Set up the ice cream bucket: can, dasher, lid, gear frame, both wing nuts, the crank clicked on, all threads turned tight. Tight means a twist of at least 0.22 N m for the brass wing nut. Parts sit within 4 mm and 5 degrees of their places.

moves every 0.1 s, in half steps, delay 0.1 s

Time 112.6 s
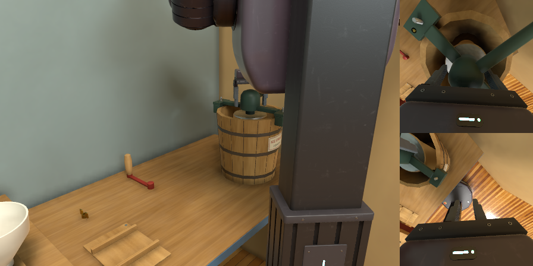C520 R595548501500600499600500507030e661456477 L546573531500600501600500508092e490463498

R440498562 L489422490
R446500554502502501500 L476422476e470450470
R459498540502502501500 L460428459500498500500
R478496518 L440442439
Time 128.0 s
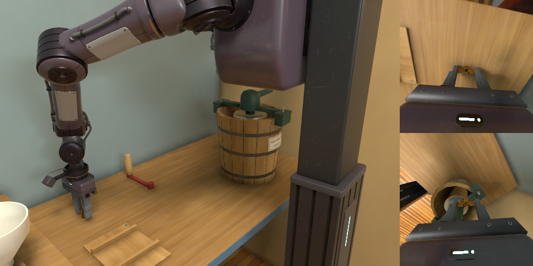C520 R520548539500600500477500597041e590462555 L409641460500600500422500563041e433516414

R454498461500482500500 L506450507500504500500
R430498443500474500500 L509424519500512500500e484450497
R415498432500470500500 L515406529500518500500e483438503
R426498437500474500500 L520396542498522499500e489440510
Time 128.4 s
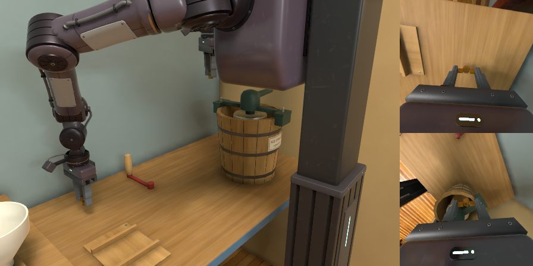C520 R505548528501600500459501591041e571457553 L411625464499600500428499569041e429505411

R447500453499480502500 L525394551498526499500
R473498477498488504500 L528394557500526500500
R496498494 L531396561500526500500
L532398564498526499500
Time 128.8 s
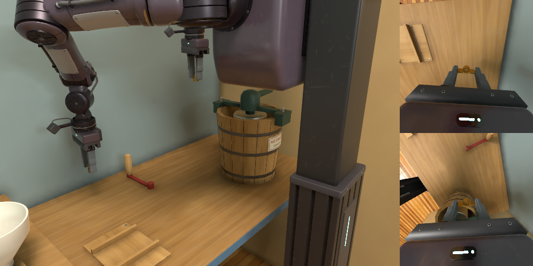C520 R497548522500600500450500587041e562456551 L416602477499600500442499582041e428494414

L530400563498526499500e509450546
L529402565500526500500e513448548
L529404565500526500500e517452550
L529404565501526498500e521456554
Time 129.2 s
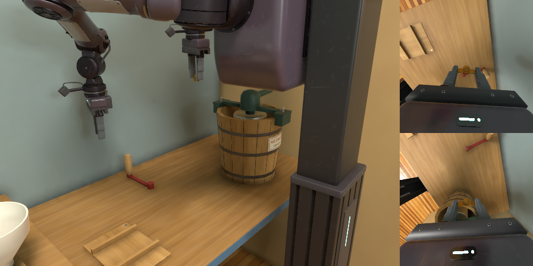C520 R497548522500600499450500587041e562456551 L422581491500600500460500592041e431482423

L529408560501526498500e524460553
L525422549500520500500e525460545
L519444535500514500500e526458539
L509470518500508500500e518472524
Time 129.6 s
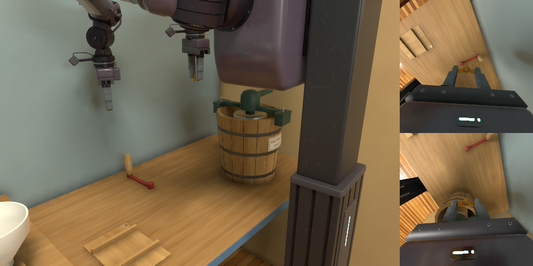C520 R497548522500600499450501587041e562456551 L427565502500600500474500597041e434475430

hold
hold
L500500496
hold
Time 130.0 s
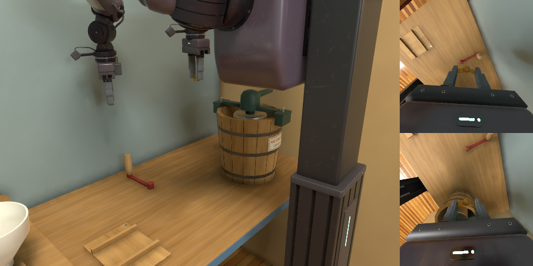C520 R497548522500600499450501587041e562456551 L427563503500600500476500597041e436471432

hold
hold
R503500499
R503500499
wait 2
B499500497
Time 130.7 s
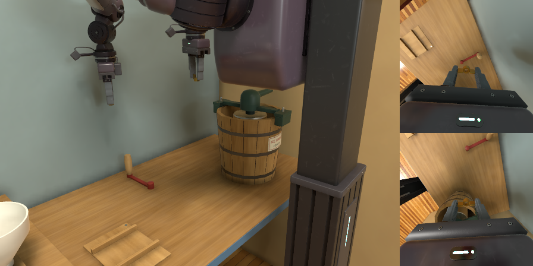C520 R498548522500600499450501587041e563456551 L428563503500600500476500597041e436471432

B498500490
B497501479
B495502468
B493502457
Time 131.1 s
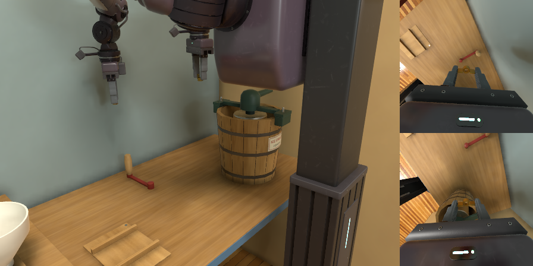C520 R504548524500600499456501590041e570456549 L432563509500600500482500598041e437471438

B491502449
B490503441
B489503434
B488504429
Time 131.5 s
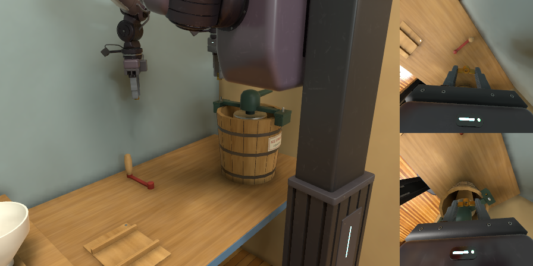C520 R523548528500600499473500596041e593456540 L451563526500600500500500600041e443471455

L501498498 B488504426
B487504424
B487504424
B488504425
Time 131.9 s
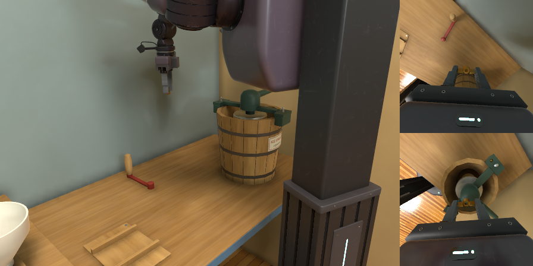C520 R546548527500600499493501600041e614456528 L474563540500600500520500598041e450471470

B489503428
B489503433
B489503439
R499498497501500498500 B491503446
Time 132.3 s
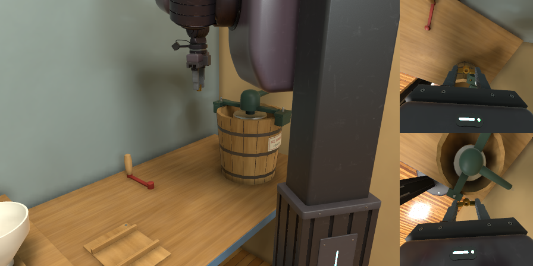C520 R569548522499600499514501599041e636456507 L502563550500600500541500591041e464471487

B493502455
B494501464
B495501474
B498501486
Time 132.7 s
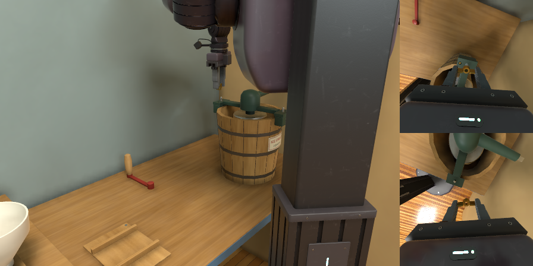C520 R584548516500600500528500596041e649456489 L521563553500600500553500585041e476471497

hold
hold
hold
hold
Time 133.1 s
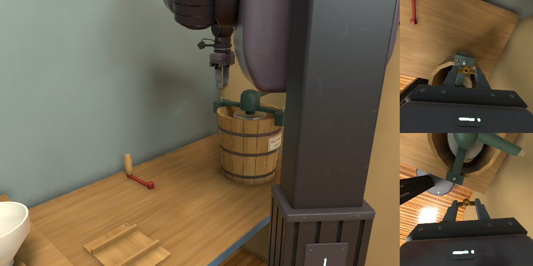C520 R584548516500600500529500596041e649456489 L522563553500600500554500584041e477471498

hold
hold
hold
hold
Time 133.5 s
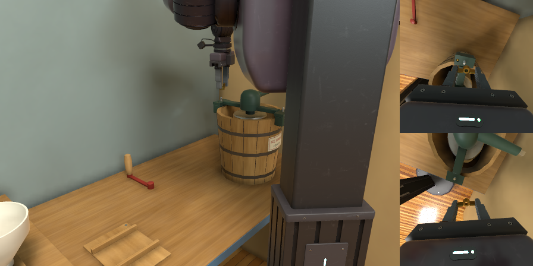C520 R584548515500600500529500596041e649456488 L522563553500600500554500584041e477471498

R485510491500508500500 L496516494
R466524482500516500500 L492530489
R453540478500524500500 L493522490
R445550476500528500500 L495506496
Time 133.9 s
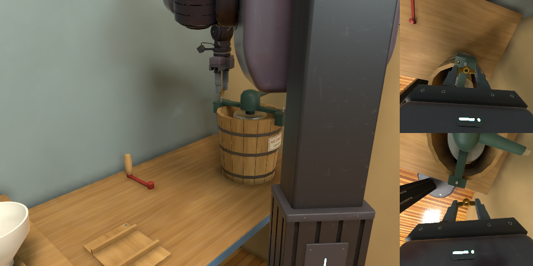C520 R578554513500600499539500592041e644458493 L521567552500600500554500584041e475473498

R453554478500526500500 L499498497502500501500
R468554483500520500500 L499498497
R485544491502512501500
R497530496
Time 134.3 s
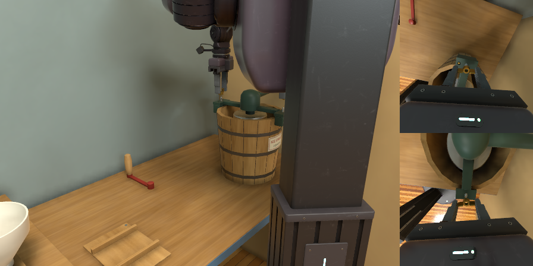C520 R570565510501600499553500585041e636465499 L520567552500600500554500584041e475473498

R501514498
hold
hold
R502502496 L501502498499500497500
R502506496 L501506498
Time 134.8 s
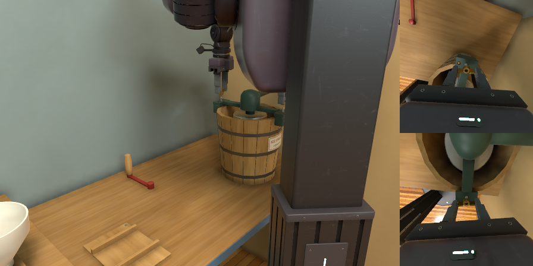C520 R570567510500600500553500585041e636466500 L521567552500600500554500584041e475473498

R501510498500498500500 L499512497499500497500
R501514498 L500514496
R501514498 L500516496
R501514498 L501514498
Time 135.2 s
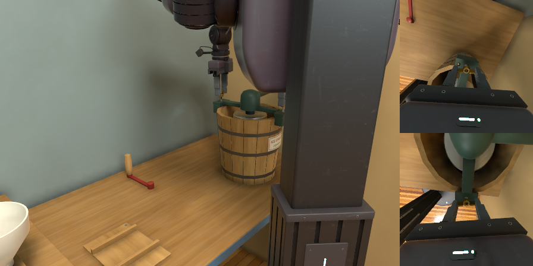C520 R570570510500600500552500585041e636468501 L521570552502600500554499584041e475475498

R501512498 L501512498
R501508498 L502508496
R501504498 L501504498
hold
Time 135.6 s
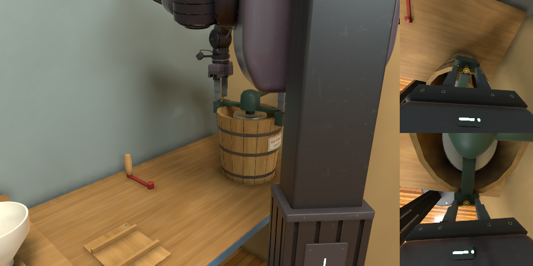C520 R570573510500600500552500585041e635469501 L521572552502600500554500584041e475476498

hold
R501500498500548500500e502506501 L501502498501548498500
R501500498500596500500 L501500498501596498500
R501498498500612500500 L501500498500612500500e523474502
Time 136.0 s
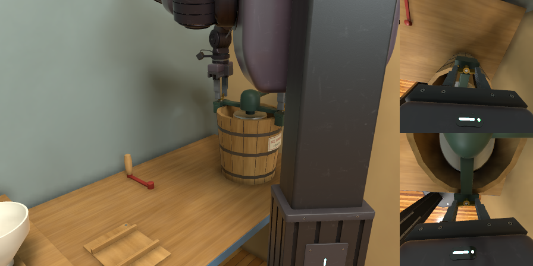C520 R570573510500600500572500569041e636471501 L521572552502600499573499568041e476474498

R501498498500612500500 L501500498500614500500
R501498498500612500500 L501500498500614500500e516492503
R501498498500614500500e506514501 L501500498500612500500e509506504
R501498498500614500500e500496500 L501500498500612500500e507508503
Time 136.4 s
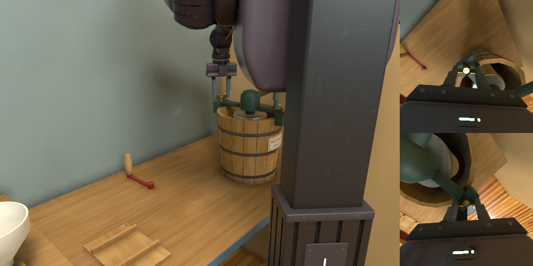C520 R570573510500600500600500491041e638475502 L521572552500600498599500489041e479471498

R501500498500612500500 L501500498500614500500e509506504
R502500496500612500500e500504500 L501500498500614500500e510500502
R502500496500606500511e498494499 L501500498500606500511e505504503
R502500496500566500500 L501500498500566500500
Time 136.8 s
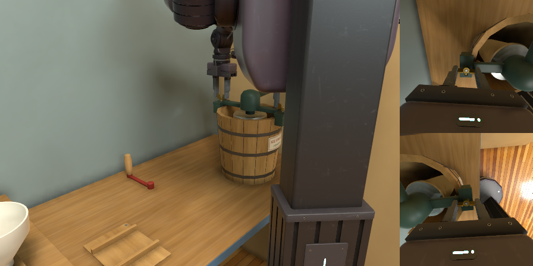C520 R570573510500600500558500419041e638475502 L521573552499600498556499417041e480471499

R502500496500524500500 L501500498500522500500
hold
R501498498
hold
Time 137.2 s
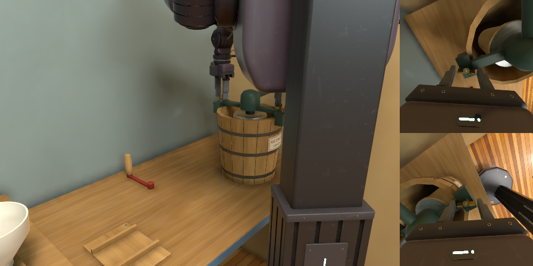C520 R570573510500600500541500409052e638475502 L521573552498600499539499408052e480471499

hold
hold
hold
R501498498500450500500 L499498497503450499500
R501498498501400498500e485478500 L499498497504400497500
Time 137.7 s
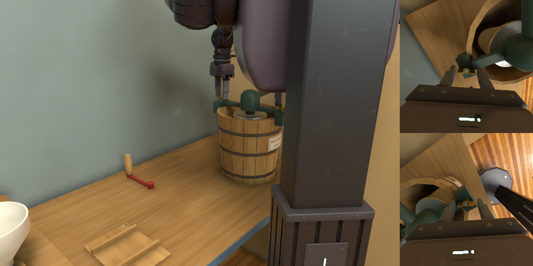C520 R571573510500600500555500416052e638474501 L521573552499600499553500415052e479472499

R499498497501384498500 L497500496503386499500
R498498499500384500500 L497500496500384500500
R501500498500382500500e488474497 L500500496500382500500
R501500498500382500500 L502498496500382500500e499516502
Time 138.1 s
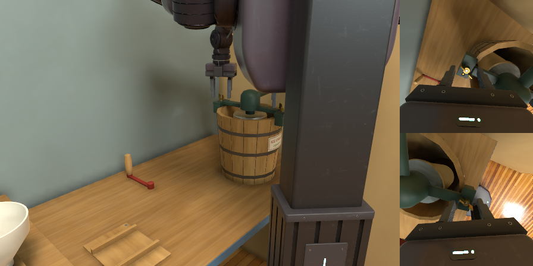C520 R570573510500600500599500490052e635468501 L521573552500600500599500488052e475479499

R501498498500384500500 L502498496500384500500
R502498496500384500500e486474496 L502498496500384500500e505504503
R500498496500382500500 L499500497500382500500e507500503
R499498497500382500500 L501498498502384501500e505502503
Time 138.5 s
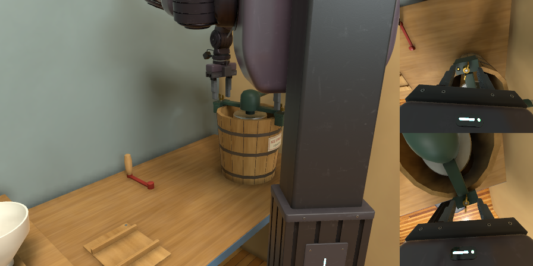C520 R570573510500600500570499572052e632462500 L521573552500600500571500570052e474479499

R501500498500384500500 L499498497500384500500e505504503
R503500499500384500500 L499498497500382500500e507504503
R501498498500382500500 L501498498500382500500e509502504
R501498498500392500476e487484494 L502498496500392500476e509502504
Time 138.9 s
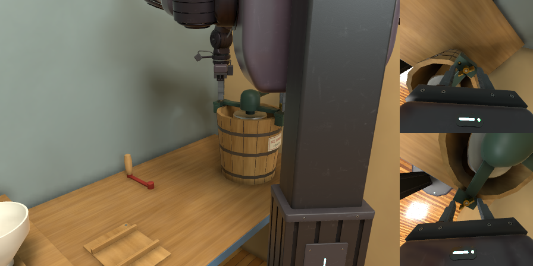C520 R570573510500600501487500599052e628456498 L521573552500600500490500599052e474479499

R501498498500434500500 L500498496500432500500
R501500498499476502500
R501498498 L501498498
hold
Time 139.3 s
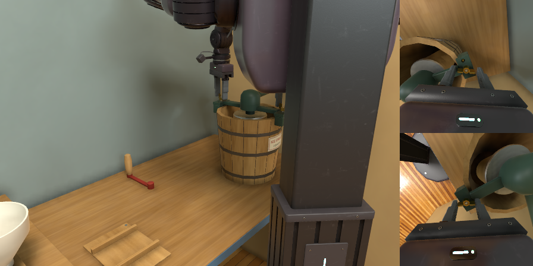C520 R570573510500600500458499591041e627455497 L521573552500600500461500592042e474480499

L501500498500500500500
R502500496500510500500 L501500498500508500500
R502500496500550500500 L501500498500550500500
R502500496498594499500 L501500498500594500500
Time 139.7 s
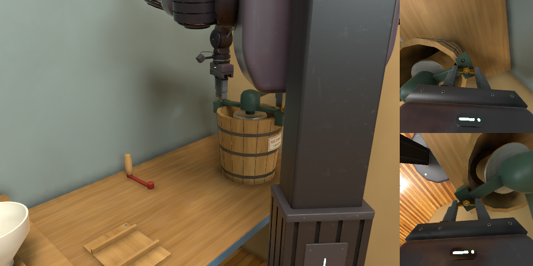C520 R570573510500600501474499597041e628456498 L521573552500600500476500597041e474479499

R502500496500614500500 L501500498500614500500e519474502
R502500496500618500500 L501500498500618500500
R501500498498618499500 L501500498500618500500
R501500498500618500500 L501500498500616500500
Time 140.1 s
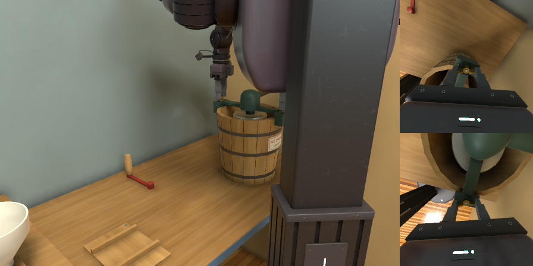C520 R570573510500600500558500582041e632463500 L521573552500600500560500580041e477473498

R501500498500618500500e514526507 L502500496500616500500
R501500498500618500500 L502500496500618500500e517484501
R501500498500618500500 L502500496500618500500e510498502
R501500498500618500500 L502500496500616500500e505504503
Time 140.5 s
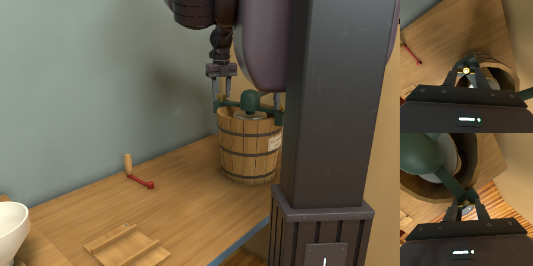C520 R570573510500600500600500505041e635469501 L521573552500600500600500503041e479469498

R501500498500618500500 L500500496500616500500e505502503
R501500498500616500500 L499500497500618500500e505502503
R503500499500616500500 L499500497500618500500e503510504
R504500497500610500511 L499500497500608500511
